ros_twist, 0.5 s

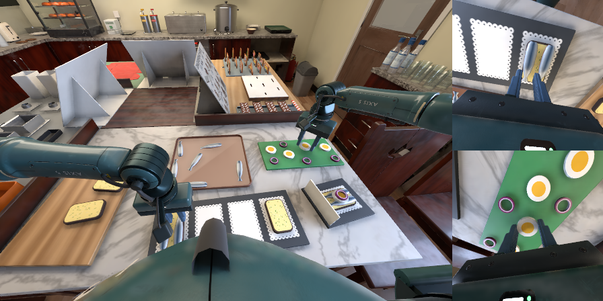R 543 -346 44, 0 0 -100, 70 71 0, 41. L 289 112 53, 0 -1 -100, -4 100 -1, 23. Base. Camera 110 -6 468, 70 -5 -71, -7 -100 0

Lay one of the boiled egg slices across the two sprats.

right_twist: {linear: {x: -0.105, y: 0.183, z: 0.046}, angular: {x: 0.00, y: -0.01, z: 0.00}}
right_gripper: {position: 0.037}
left_twist: {linear: {x: 0.027, y: 0.154, z: 0.027}, angular: {x: 0.01, y: -0.01, z: -0.83}}
left_gripper: {position: 0.074}
cmd_vel: {linear: {x: 0.000, y: 0.000}, angular: {z: 0.000}}
